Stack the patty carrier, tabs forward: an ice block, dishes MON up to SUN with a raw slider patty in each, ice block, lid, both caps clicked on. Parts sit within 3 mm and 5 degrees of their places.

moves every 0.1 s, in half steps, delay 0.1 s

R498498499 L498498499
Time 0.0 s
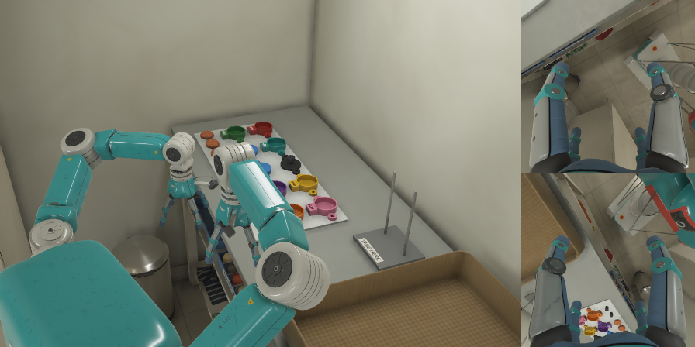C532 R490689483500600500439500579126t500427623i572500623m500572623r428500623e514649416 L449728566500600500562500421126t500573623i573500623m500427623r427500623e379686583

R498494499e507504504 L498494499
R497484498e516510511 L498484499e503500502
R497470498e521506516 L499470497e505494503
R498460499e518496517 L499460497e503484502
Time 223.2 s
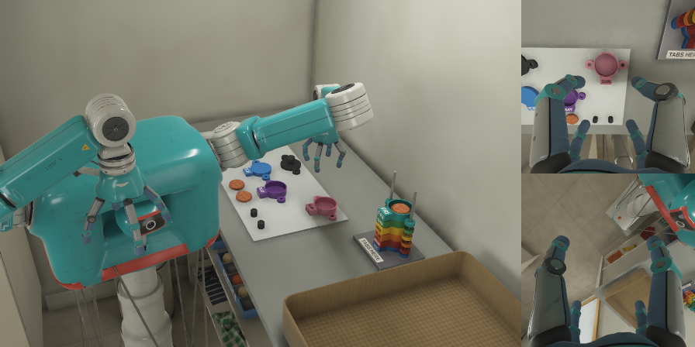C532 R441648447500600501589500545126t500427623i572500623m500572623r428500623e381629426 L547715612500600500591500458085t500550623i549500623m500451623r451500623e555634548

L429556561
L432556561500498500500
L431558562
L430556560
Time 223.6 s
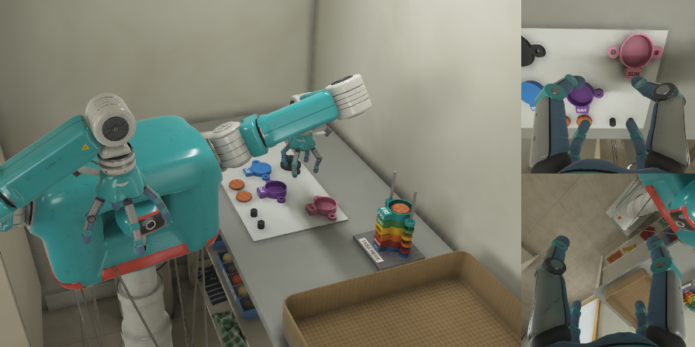C532 R441648447500600501589500545126t500427623i572500623m500572623r428500623e381629426 L532728625500600499591500459085t500550623i549500623m500451623r451500623e556639570

L435550555
L446544548
L465530531
L480514516
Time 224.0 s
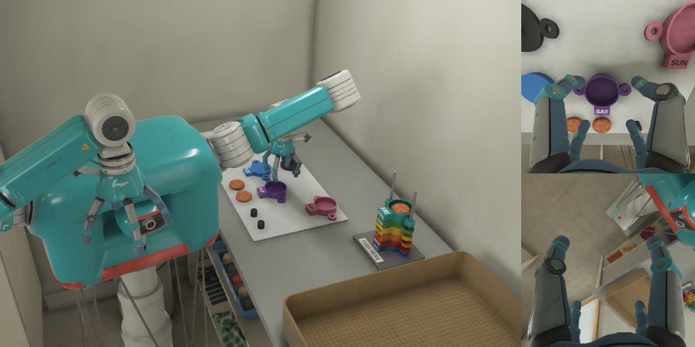C532 R441648447500600501589500545126t500427623i572500623m500572623r428500623e381629426 L520738635500600499591500459085t500550623i549500623m500451623r451500623e553643585

L492504507
hold
hold
hold
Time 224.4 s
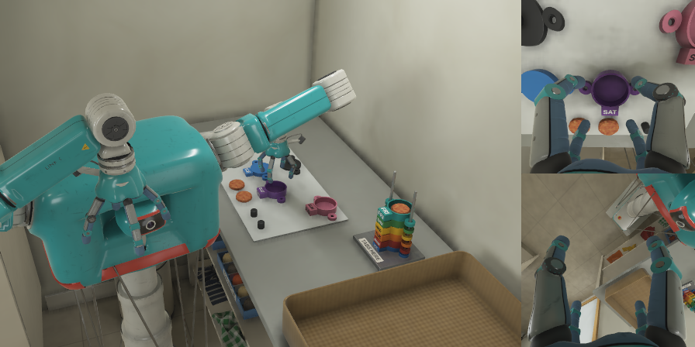C532 R441648447500600500589500545126t500427623i572500623m500572623r428500623e381629426 L517740637500600500591500459085t500550623i549500623m500451623r451500623e552645589

hold
hold
L501498498
hold
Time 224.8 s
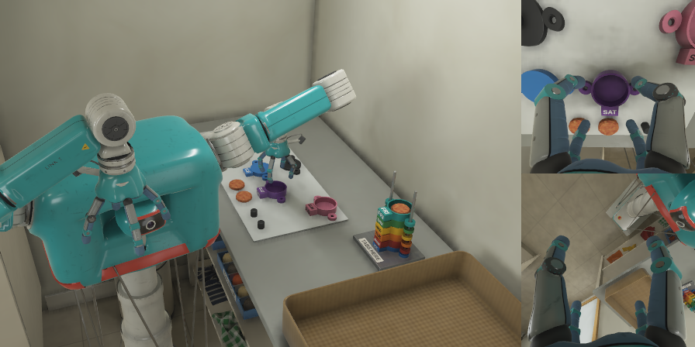C532 R441648447500600500589500545126t500427623i572500623m500572623r428500623e381629426 L517740637500600500591500459085t500550623i549500623m500451623r451500623e552645589

hold
hold
L497522496
L495544493501502498500
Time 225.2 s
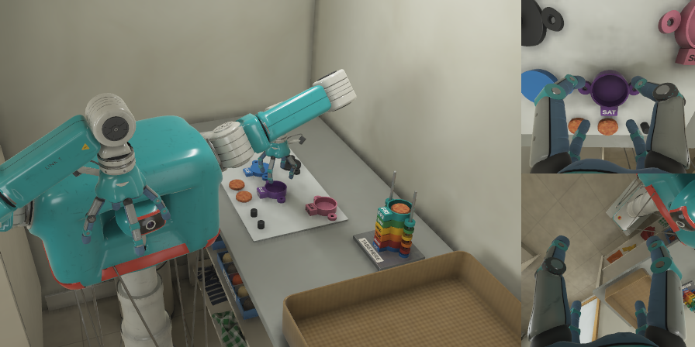C532 R441648447500600500589500545126t500427623i572500623m500572623r428500623e381629426 L517740637500600500591500459085t500550623i549500623m500451623r451500623e552645589

L494556494503504499500
L497556498
L498542499
L500522500
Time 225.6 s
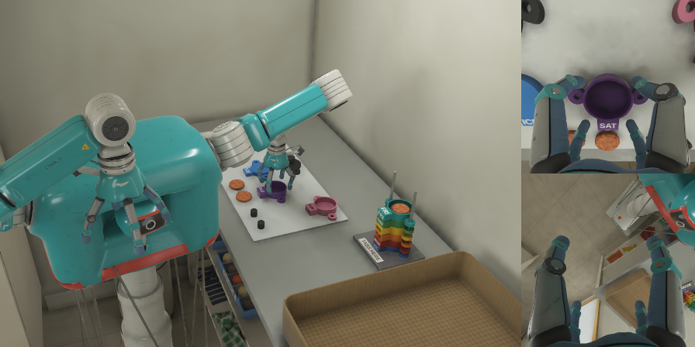C532 R441648447500600500589500545126t500427623i572500623m500572623r428500623e381629426 L516753635500600501590500457085t500550623i549500623m500451623r451500623e549648596

L500508500
hold
hold
L499498502t500495500i496500500m500504500r504500500
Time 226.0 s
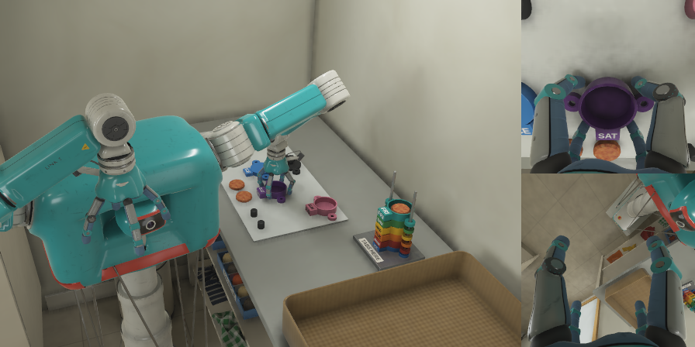C532 R441648447500600500589500545126t500427623i572500623m500572623r428500623e381629426 L517755635500600501590500457085t500550623i549500623m500451623r451500623e549649596

Lt500487500i488500500m500512500r512500500
Li488500500m500512500
Lt500499500i497500500m500503500r502500500
Lt500493499i488500498m500514498r512500498
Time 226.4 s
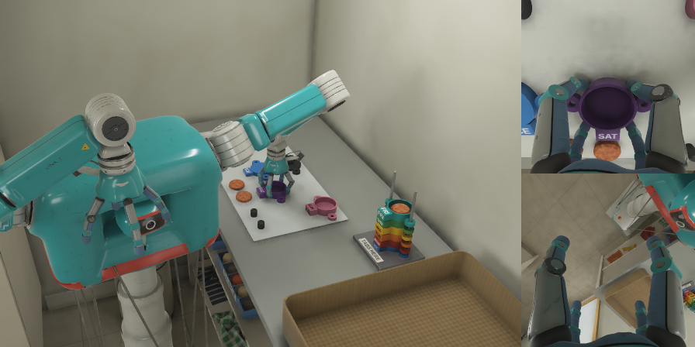C532 R441648447500600500589500545126t500427623i572500623m500572623r428500623e381629426 L516755635500600501590500457072t500542623i543500623m500456623r457500624e549649596

Lt500484496i476500494m500526494r524500494
Lt500478495i470500491m500531491r531500491
Lm500531491
Lt500480495
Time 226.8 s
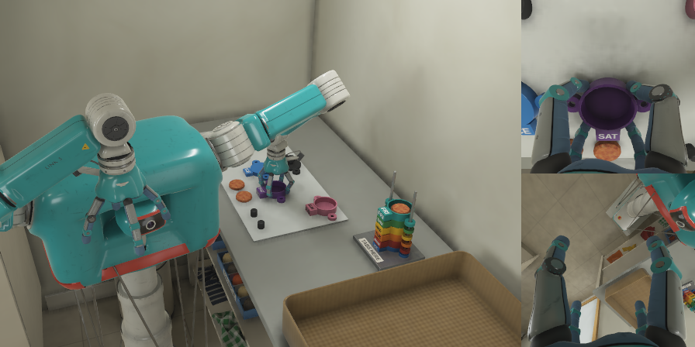C532 R441648447500600500589500545126t500427623i572500623m500572623r428500623e381629426 L516755635500600501590500457070t500541623i542500623m500457623r458500623e549649596

Lr529500491
hold
L500494500
L500474500
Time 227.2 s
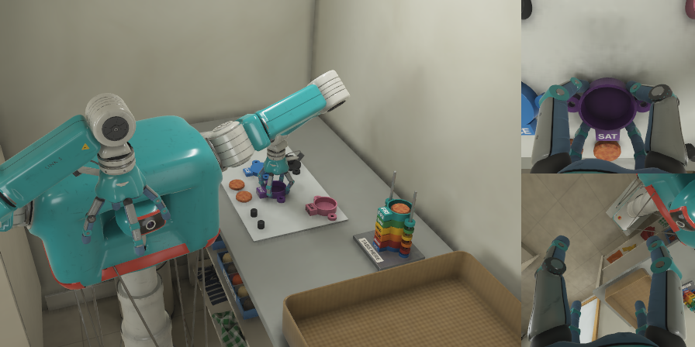C532 R441648447500600500589500545126t500427623i572500623m500572623r428500623e381629426 L516755635500600501590500457070t500541623i542500623m500457623r459500623e549649596

L501448498
L510424490
L523412476
L541418459
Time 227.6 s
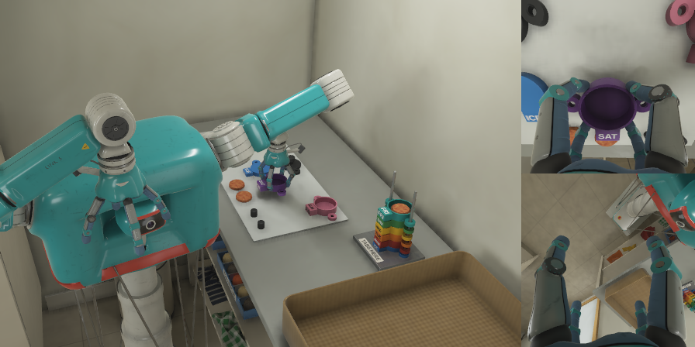C532 R441648447500600500589500545126t500427623i572500623m500572623r428500623e381629426 L517745634500600501590500457070t500541623i542500623m500457623r459500623e551645590

L555430446
L561438440
L562440438
L562440438497500501500
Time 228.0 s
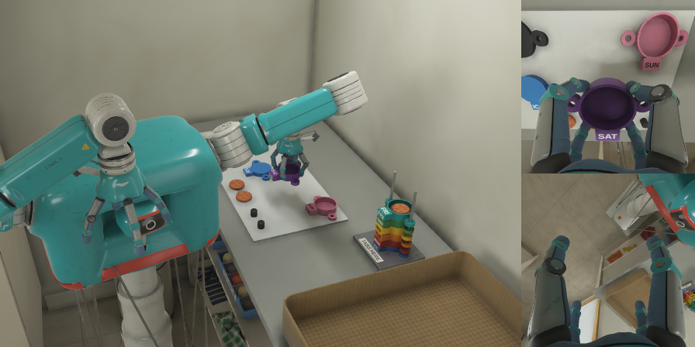C532 R441648447500600500589500545126t500427623i572500623m500572623r428500623e381629426 L530728622500600501590500457070t500541623i542500623m500457623r459500623e556636562

L562440438
L562440438
L562440438
L561440440
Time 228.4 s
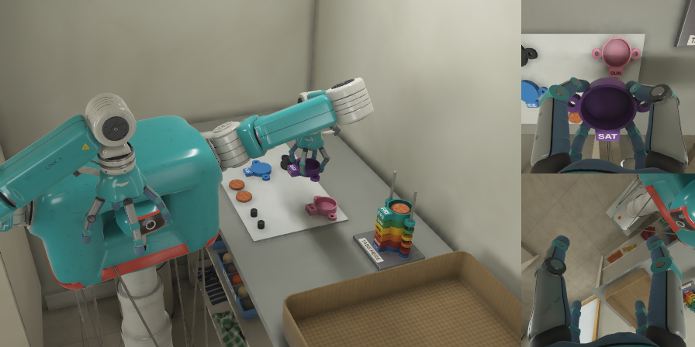C532 R441648447500600500589500545126t500427623i572500623m500572623r428500623e381629426 L542717610500600500590500457070t500541623i542500623m500457623r459500623e554633545

L561440440
L562440438
L564442439
L565446438
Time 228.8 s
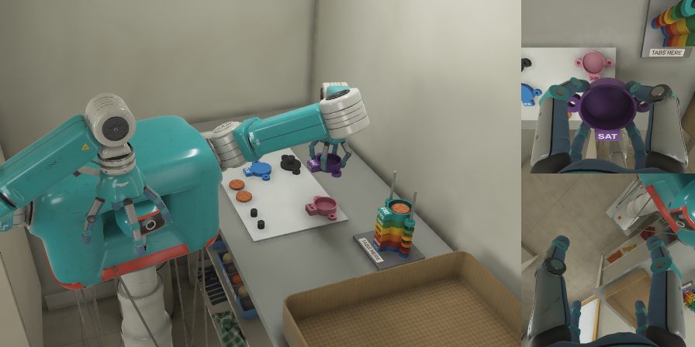C532 R441648447500600500589500545126t500427623i572500623m500572623r428500623e381629426 L557702595500600501590500457070t500541623i542500623m500457623r459500623e546632523

L566452436
L569460433e476502461
L570468432e479504468
L572478428e484510471
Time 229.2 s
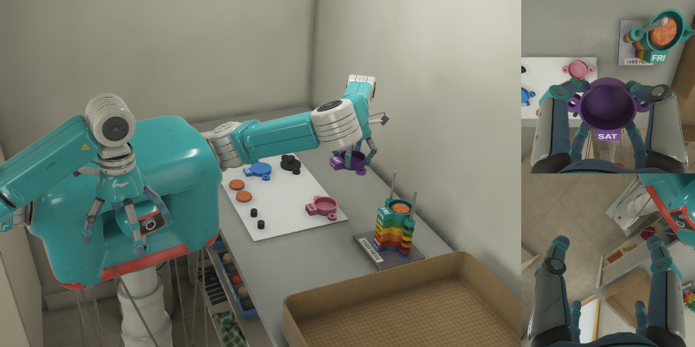C532 R441648446500600500589500545126t500427623i572500623m500572623r428500623e381629426 L570694582500600501590500457070t500541623i542500623m500457623r459500623e542632515

L573486431i471499491r529499491e492516477
L567494437i471499491r529499491e497516485
L555498446i471499491r529499491
L536498465500502500500i471499492r529499492
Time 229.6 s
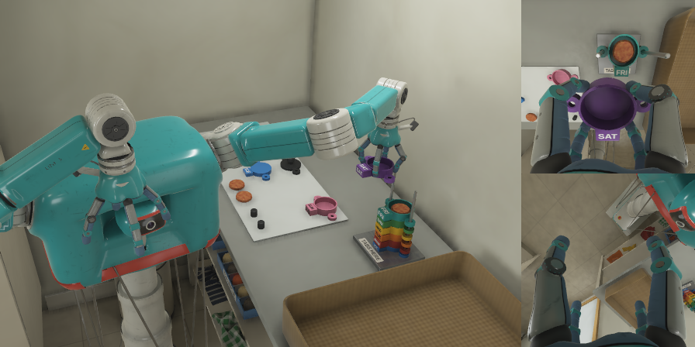C532 R441648446500600500589500545126t500427623i572500623m500572623r428500623e381629426 L587691565500600500590500457070t500541623i542500623m500457623r459500623e540636510

L519496483i471499492r529499492
L508496493i471498491m500531490r529498491
Li471498491r529498491
L499498502i471498492r529498492
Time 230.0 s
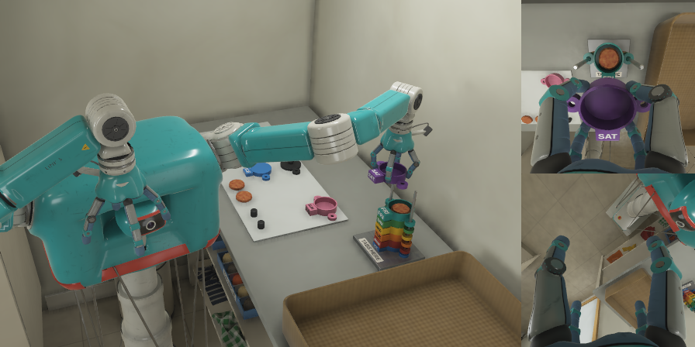C532 R441648447500600500589500545126t500427623i572500623m500572623r428500623e381629426 L592691561500600501590500456070t500541623i542500623m500457623r459500623e540637509

Li471498492r529498492
Li471498492r529498492
Li471498492r529498492
Li471498492r529498492
